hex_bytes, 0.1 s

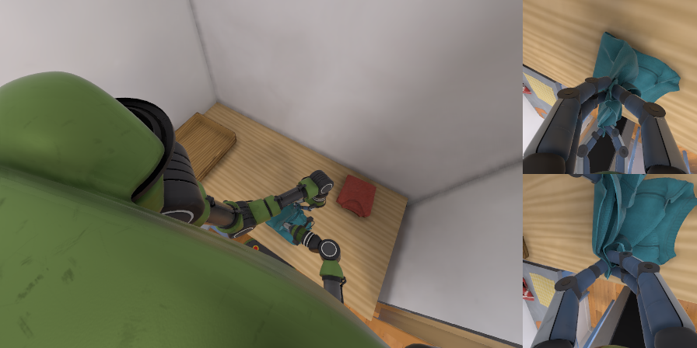R 128 857 154, -26 89 38, 79 42 -44, 0, tips 0 -8 145, 12 4 147, -12 4 146. L 184 857 258, -46 89 2, 80 42 -44, 0, tips 0 9 145, 12 -6 147, -12 -7 147. Base. Camera 991, 0 89 45, 100 0 0

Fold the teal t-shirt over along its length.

8147FB7FD7F58317FCFFF8008008008008008008008008007F27E77F27D77DF801FFF800800800800800800800800800800800800
